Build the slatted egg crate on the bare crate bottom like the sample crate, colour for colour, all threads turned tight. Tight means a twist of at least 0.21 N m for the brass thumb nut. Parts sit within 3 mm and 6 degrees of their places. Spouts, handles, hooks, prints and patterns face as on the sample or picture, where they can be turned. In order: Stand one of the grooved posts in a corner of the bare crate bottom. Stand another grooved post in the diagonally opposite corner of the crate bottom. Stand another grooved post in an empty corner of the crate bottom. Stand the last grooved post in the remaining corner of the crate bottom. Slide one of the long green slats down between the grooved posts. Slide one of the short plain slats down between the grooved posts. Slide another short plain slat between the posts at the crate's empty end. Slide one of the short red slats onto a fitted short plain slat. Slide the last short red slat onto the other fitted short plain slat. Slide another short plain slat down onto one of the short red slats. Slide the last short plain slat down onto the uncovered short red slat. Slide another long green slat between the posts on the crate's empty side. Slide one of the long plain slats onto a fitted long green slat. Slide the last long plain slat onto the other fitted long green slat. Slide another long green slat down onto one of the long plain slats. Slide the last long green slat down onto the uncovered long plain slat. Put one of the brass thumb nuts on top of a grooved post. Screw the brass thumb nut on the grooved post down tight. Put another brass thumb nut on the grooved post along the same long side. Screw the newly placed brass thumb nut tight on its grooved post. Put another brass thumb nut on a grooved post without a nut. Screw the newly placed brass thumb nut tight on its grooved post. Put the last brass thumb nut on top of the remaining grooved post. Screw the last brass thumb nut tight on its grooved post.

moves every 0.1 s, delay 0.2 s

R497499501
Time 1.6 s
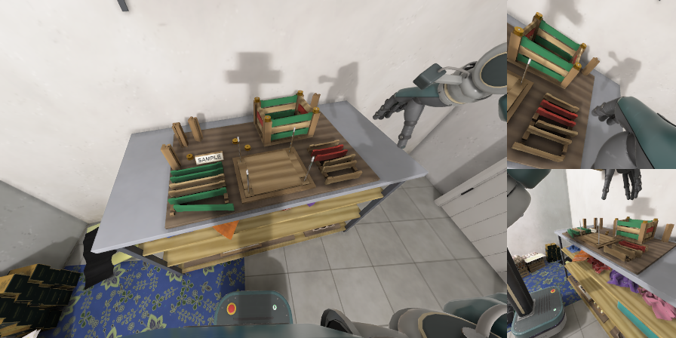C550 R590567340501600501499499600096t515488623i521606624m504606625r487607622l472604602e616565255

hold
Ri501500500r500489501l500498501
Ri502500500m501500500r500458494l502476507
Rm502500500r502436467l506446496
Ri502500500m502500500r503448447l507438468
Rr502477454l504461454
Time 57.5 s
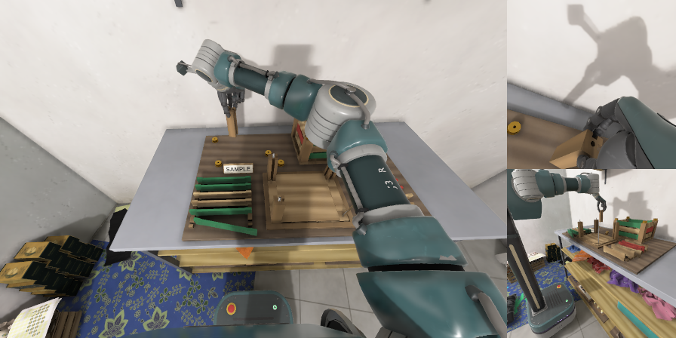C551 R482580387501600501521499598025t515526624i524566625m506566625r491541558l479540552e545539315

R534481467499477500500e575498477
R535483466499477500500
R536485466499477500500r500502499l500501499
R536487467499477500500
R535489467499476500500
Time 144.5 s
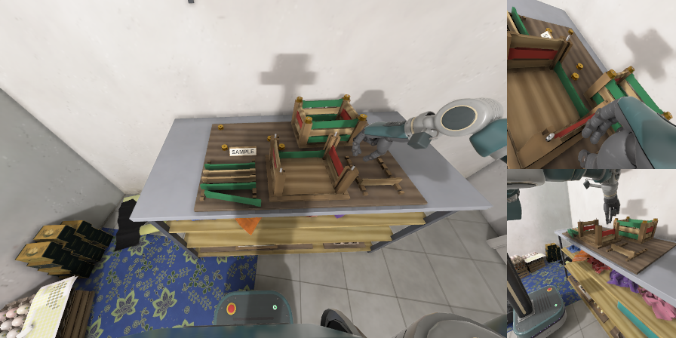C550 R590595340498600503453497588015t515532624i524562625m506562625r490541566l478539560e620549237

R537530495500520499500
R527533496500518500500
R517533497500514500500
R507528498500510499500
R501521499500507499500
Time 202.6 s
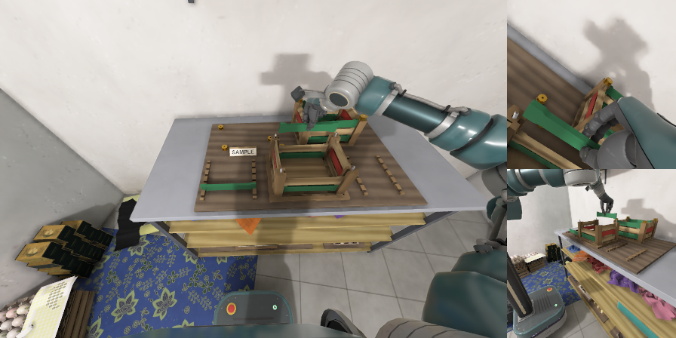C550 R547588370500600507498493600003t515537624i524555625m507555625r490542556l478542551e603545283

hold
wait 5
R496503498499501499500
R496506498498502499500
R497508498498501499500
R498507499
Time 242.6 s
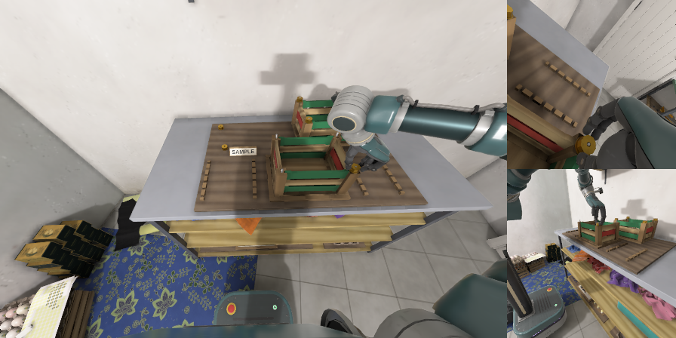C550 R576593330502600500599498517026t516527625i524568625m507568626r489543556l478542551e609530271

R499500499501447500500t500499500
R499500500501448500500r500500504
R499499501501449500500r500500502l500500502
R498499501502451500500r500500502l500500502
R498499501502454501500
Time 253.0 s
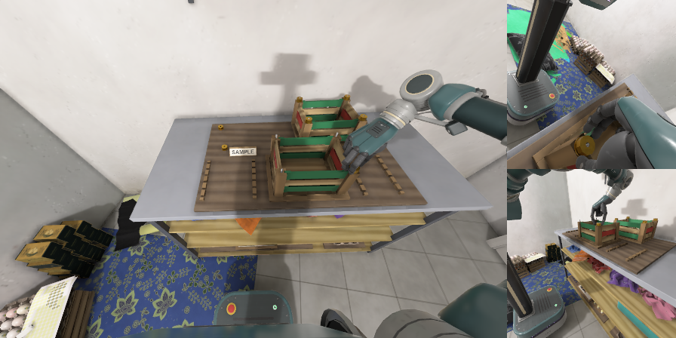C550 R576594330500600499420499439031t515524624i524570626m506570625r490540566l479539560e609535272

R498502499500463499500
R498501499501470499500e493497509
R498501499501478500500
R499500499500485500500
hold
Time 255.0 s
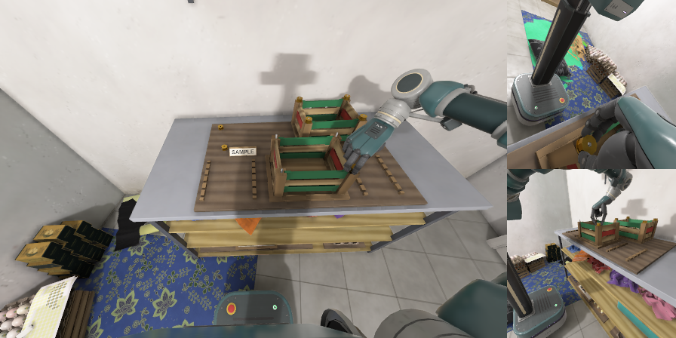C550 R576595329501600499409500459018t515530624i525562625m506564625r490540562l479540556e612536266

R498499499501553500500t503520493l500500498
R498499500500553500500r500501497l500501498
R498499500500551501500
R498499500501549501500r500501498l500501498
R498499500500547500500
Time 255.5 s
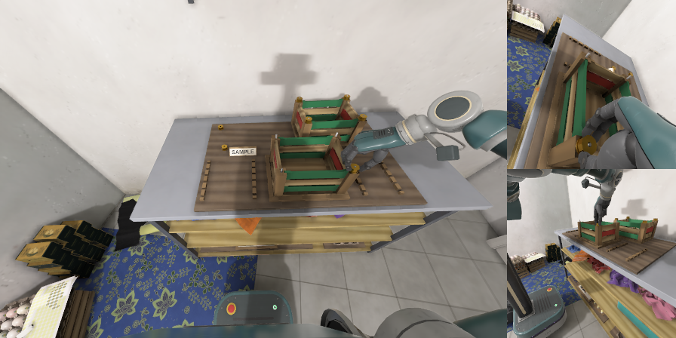C550 R576595330500600500415500552018t515530624i524562625m506564625r490541558l478541553e620547242

R499499500500546500500
R499499500500545500500i498488496m500489495r500501499l500501499
R499499500500545500500
R499499500500545500500
R499499499500547500500r500501499
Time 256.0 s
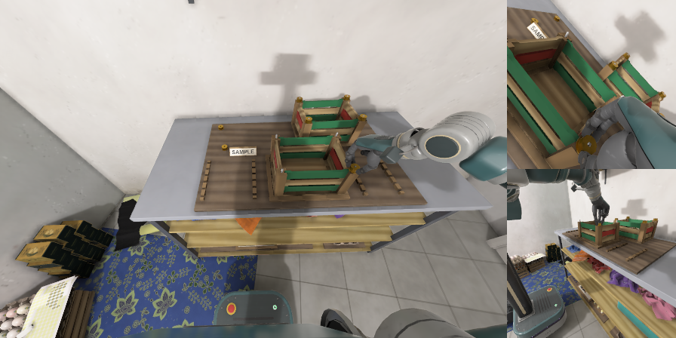C550 R576595330501600501482499598018t515530624i524562625m506564625r490542556l478542551e621551235

R498499499499548500500
R498500499499550500500
R498500499499552500500e490479538
R498500499499553500500
R497500499499553500500e484479537
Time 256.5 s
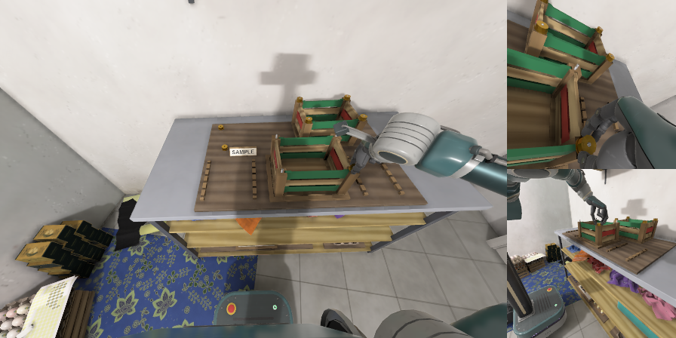C550 R576595330501600501566498575018t516530624i525562625m506564625r490543556l478542551e617541255

R498500498500552500500
R498500498500550500500e486493524
R498500498500544501500
R498500499500537501500e495500508
R498500499500528501500
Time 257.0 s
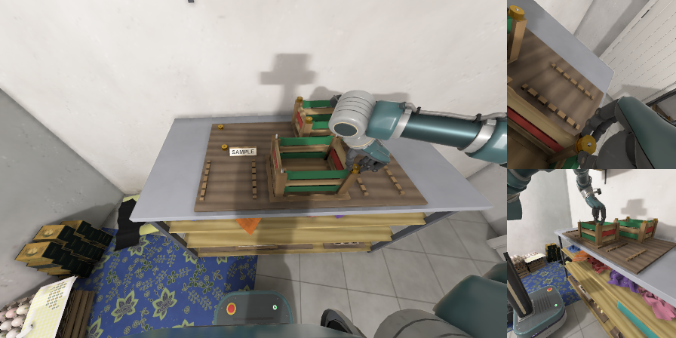C551 R577594329502600500600498493018t516530624i524562625m506564625r490543556l478542551e606532276

R498500499500521500500e501498498
R498500498500512500500
hold
hold
hold
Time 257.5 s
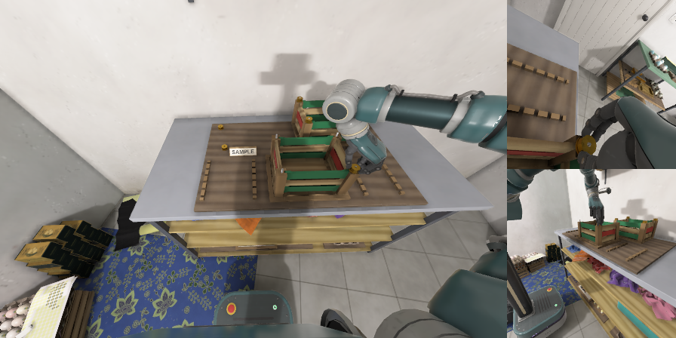C551 R577594329502600500592498461018t516530624i524562625m506564625r490543556l478542551e602529281

Rt501513497i498493498m500494498
R498500499t500502500i500499500m500499500
R498500499500493500500t500499500i500501500m500501500
R498499499500485500500t500499500i500501500m500502500
R498499499500476500500t500498500i500502500m500502500
R497500499500468500500t500498500i500502500m500503500e519505473
R498500499500460500500t500496500i500504500m500503500
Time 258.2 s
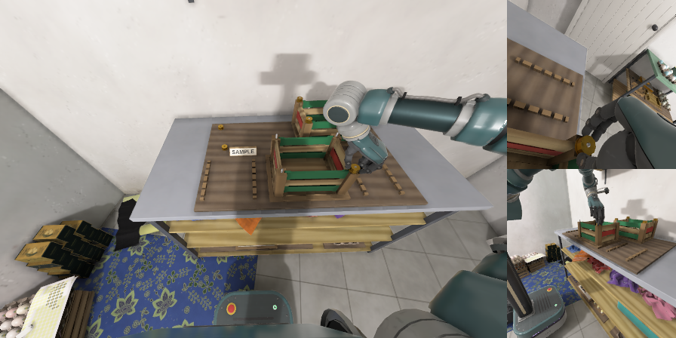C550 R577594329502600500598498480023t516527624i525564626m506565625r490543556l478542551e604530279

R498500499501455500500
R499500499501453499500t500499500i500504500m500502500r500499502l500499501e530519447
R498500500501452499500i499502500r500499504l501498503
R497499500500452500500t499500500r500497505l501498506
R499500500500453500500r500499506l500499504
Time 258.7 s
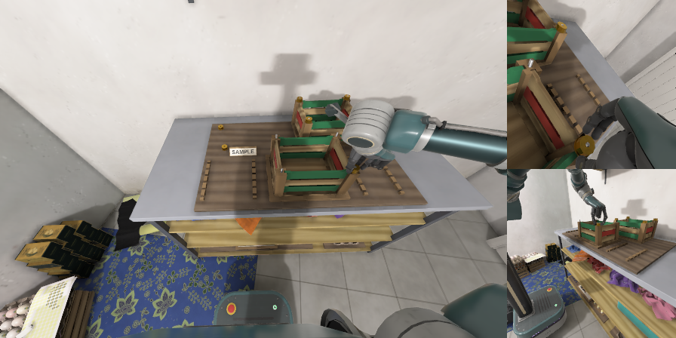C550 R576594330502600501581498559030t516524624i524569626m506569625r490542557l478541552e614534262

R499500500501452500500l500500502
R499500500501452500500r500500504l500500502
R499500500500455500500
R499500500500459501500r500500502
R498501500500465501500l500500502
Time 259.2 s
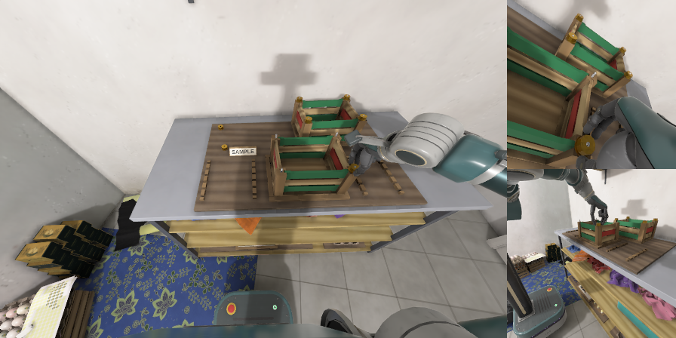C550 R576594330502600501507499600030t515524624i524569626m506569625r490540565l478540557e620549239

R498501500500471501500r500500501
R498501499499477500500
R498501499499483500500l501499501
R498501499499490500500
hold
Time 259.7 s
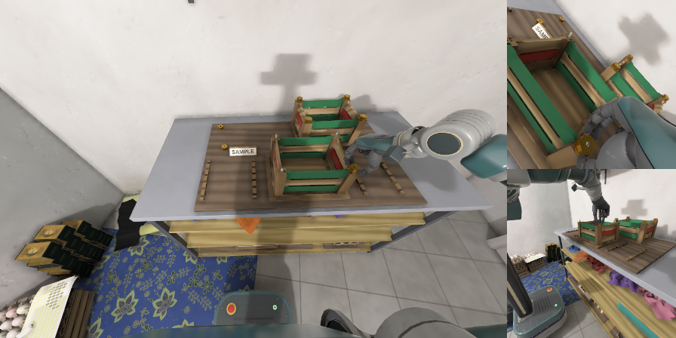C550 R576594330501600500458501591030t515524624i524569626m506569625r490540566l478540559e621551236

hold
hold
R497501498t500506500i500493500m500495500
R496501498t500511500i500488500m500489500
Rt500504500i500497500m500498500
R497500499500501500500t501513496i499494497m499495497r500500498l500500498
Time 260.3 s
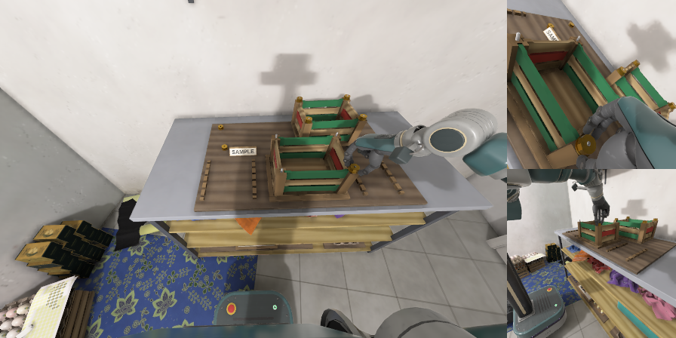C550 R576595330501600500455501589022t515528624i524564626m506565626r490540566l479539560e621551236

R498501499500506500500t503526490i498489495m499489494r500500497l500500497
R498500499501513500500t504534484i497484493m499484492l501500497
R497499500501520499500t503525490i498488496m500488495r500500497l501501497
R497499500500525499500t503521492i498490496m500489495r500500497
R498499501500532500500l500500498
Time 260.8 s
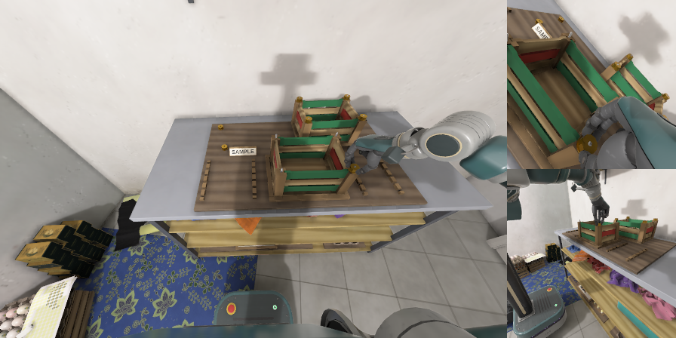C550 R576595329501600500472500596017t515532624i524563625m506565625r491540563l479539557e621551235

R498499500500537500500t503523491i498489496m500488495r500500497l500500498
R498499500500540500500l500500498
R497499500500541500500t504523491r499500497l500501498
R497500500500538500500r499501498l500501498e496487519
R498500499499532500500
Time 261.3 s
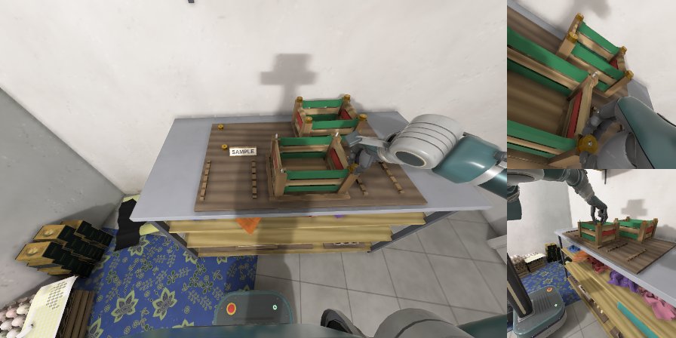C550 R576594330501600501538499593018t513531623i524562625m507565625r491540559l479540553e620546246

R498500499499524500500t507527489i497488496m499485494r500501499l500501499
R498500499499517500500t509530487i497486495m499483493r500501499l500501499
R498500499499510501500t510531486m498482492
Rr500501499
R499500498500501500500t511531486r500501499
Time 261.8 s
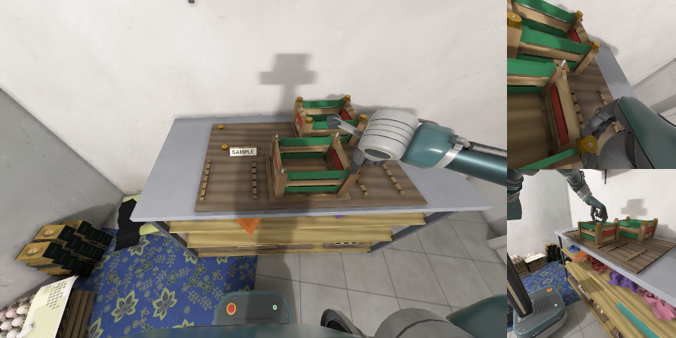C550 R576595330501600500571499571017t511532623i524561624m507566625r490541557l478541551e616539257

hold
hold
R499500498499507500500
R499500498499515500500
R499500498499522500500
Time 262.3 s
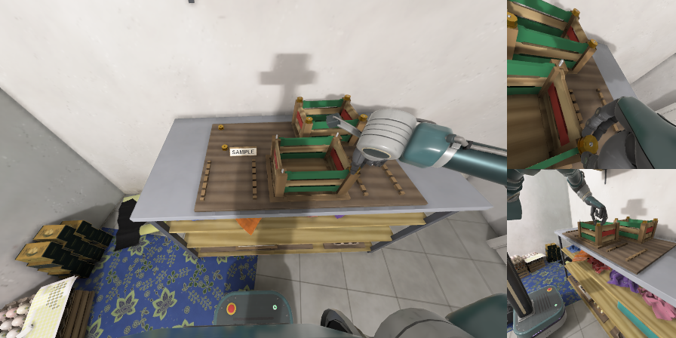C550 R576595330502600501573498568017t512532623i524562625m505566625r490542556l478542551e616538258

R499499498500527500500t512531486i497485494r500501500e496495509
R499499498500528500500
R499500498500527501500
R499500498499522501500
R499500497499517500500
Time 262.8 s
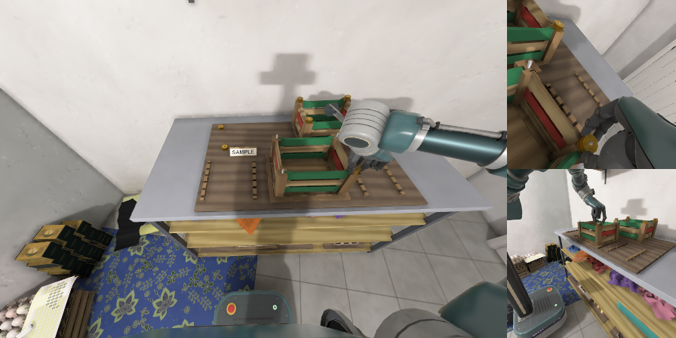C551 R576595329502600501595498530016t510533623i526561624m505565625r490543556l478542551e610533269

R499500497499510500500t516530486i495484494
hold
hold
hold
Rt515531485i496482493m501486493
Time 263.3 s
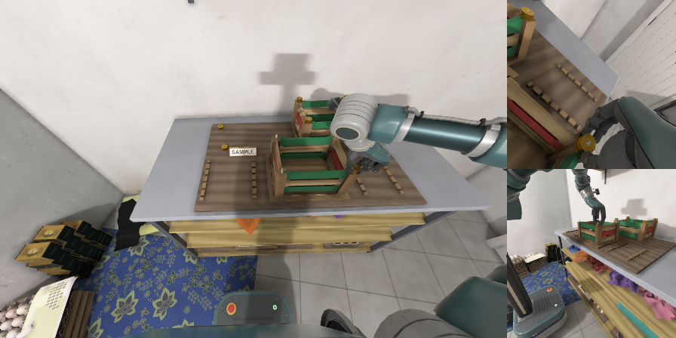C550 R576595329502600500599498516016t511532623i524563625m505563624r490543556l478542551e608533273

R498500500
R497500501
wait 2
R497500502501505501500
R497500503501510501500
R497500503500512501500t515531485e504501494
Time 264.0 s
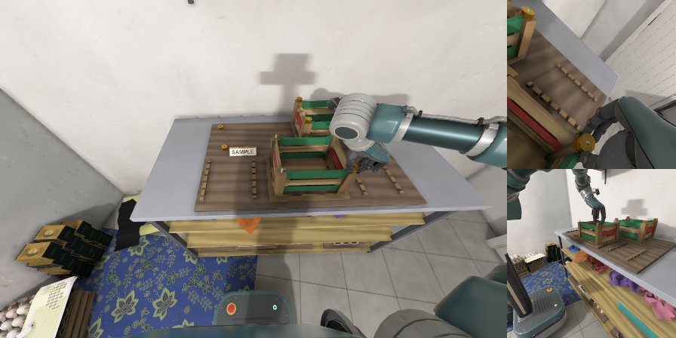C550 R576595330502600500599498513017t512532623i524564625m506563624r490543556l478542551e607533274

R497500502500511501500
Rt518531485m499485492
R498500501501503500500
hold
Rt520532485
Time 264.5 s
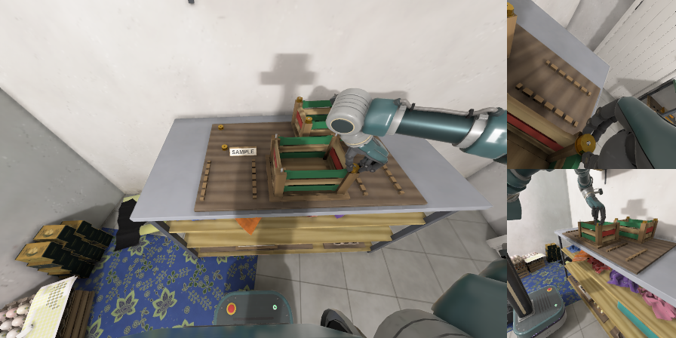C550 R576595330502600500600498501017t510532623i524564625m506564624r490543556l478542551e606532277

Rt513524491i498486495m499488495
Rt506509498i499495499m500496499
Rt500499500i500501500m500501500
Rt501499500m500502500
Rt501498500i499502500m500503500
Rt502498500i500502500
Rt503493500i500506500m500506500r500499501l500499501
